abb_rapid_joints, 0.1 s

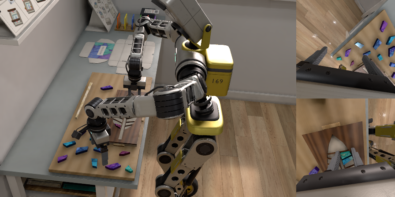R joints 78 44 -106 128 67 -77 0, 299 -136 50, 0 0 -100, -100 2 0, 35. L joints -32 119 15 109 -72 65 -123, 386 379 172, 0 1 -100, 50 -87 -1, 110. Torso joints 430. Base. Camera 180 1257 1097, 3 -80 -60, -100 -6 3
T_ROB_R: MoveAbsJ [77.7,43.7,-105.6,128.4,67.4,-77.2,-0.2], vmax, fine, tool0;
T_ROB_R: g_MoveTo 34.9;
T_ROB_L: MoveAbsJ [-31.9,118.9,15.2,109.5,-72.0,64.6,-122.7], vmax, fine, tool0;
T_ROB_L: g_MoveTo 110.0;
Set_torso [430.2];
Set_base [0.0,0.0,0.0];

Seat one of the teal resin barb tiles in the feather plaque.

T_ROB_R: MoveAbsJ [79.0,44.5,-104.6,129.7,69.2,-78.3,-0.3], vmax, fine, tool0;
Set_base [-0.1,0.0,0.0];
